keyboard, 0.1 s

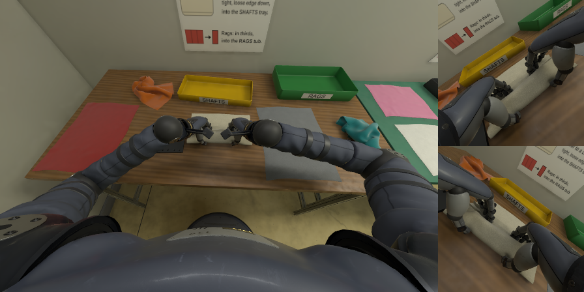R 55 483 339, -20 98 5, -16 -9 98, 48, tips 17 25 125, 20 87 127, 4 89 126, -13 92 122, -28 94 108. L -52 484 343, 21 98 3, -25 8 -96, 50, tips 16 -22 125, 21 -88 128, 4 -87 125, -13 -92 122, -27 -93 108. Base. Head 3 58. Camera 1351, 0 85 53, 100 0 0

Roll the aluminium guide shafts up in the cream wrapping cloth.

R> x32 thumb 0 -1 0 index 0 -2 -1 middle 0 -4 0 ring 0 -6 0 little 0 -6 0 L> x30 thumb 0 -1 -1 index 0 4 -1 middle 0 4 0 ring 0 5 0 little 0 5 1
